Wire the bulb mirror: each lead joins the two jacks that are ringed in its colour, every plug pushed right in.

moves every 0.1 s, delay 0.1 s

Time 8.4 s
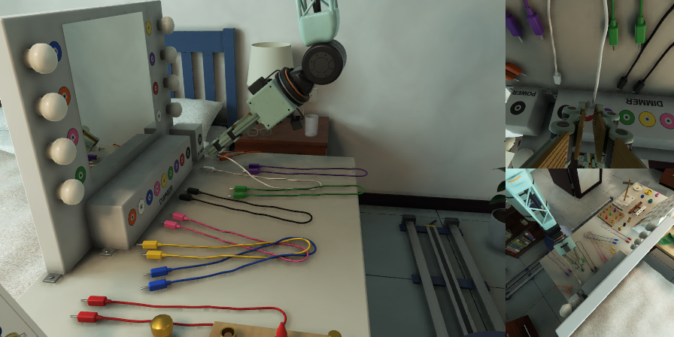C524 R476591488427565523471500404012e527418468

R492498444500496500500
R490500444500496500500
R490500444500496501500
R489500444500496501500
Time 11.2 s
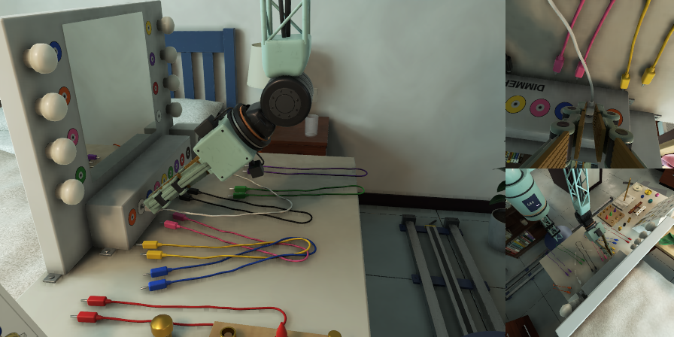C524 R450599438425564515481500402012e521427426

R493500502
R493500502
R491500502
R490500502
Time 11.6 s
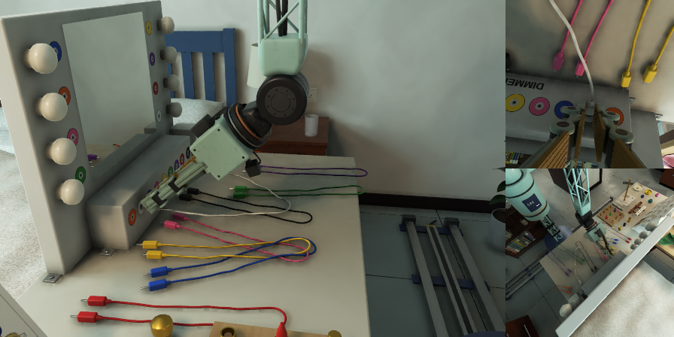C524 R448599438425565514482500402012e521426427

R490500502
hold
hold
R496500501
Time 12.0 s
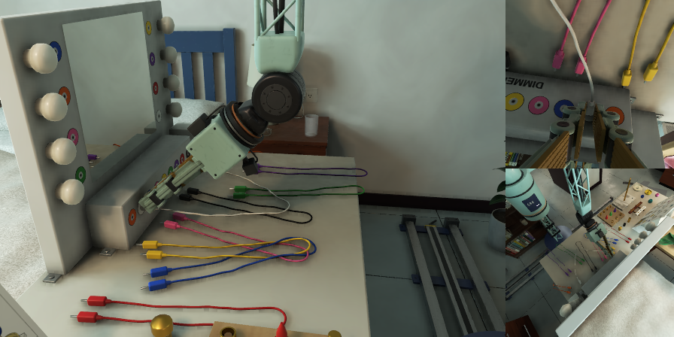C524 R448599438426566514482500402012e521426427

R499500500500500502510
R500500500500500502509
hold
hold
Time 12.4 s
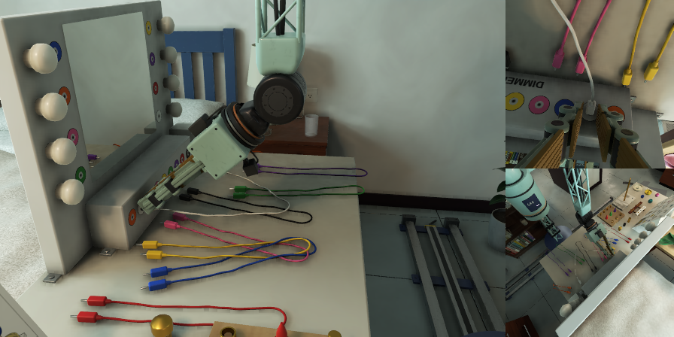C524 R448599438425565514482500402022e521426427

R501499500
R505496499
R510491498
R518484497
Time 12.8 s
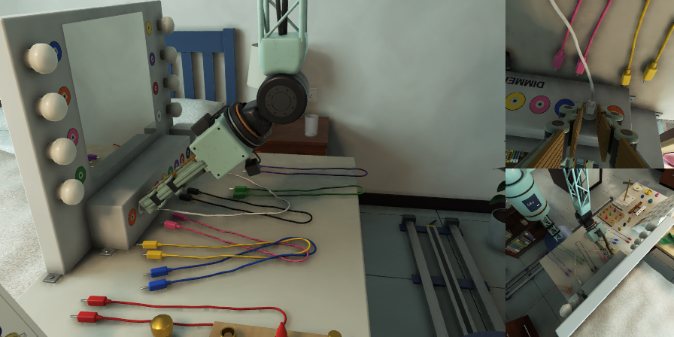C524 R450597438425564514482500402021e522425426

R525478498
R531473500
R533472503500501500500
R530477514500502500500
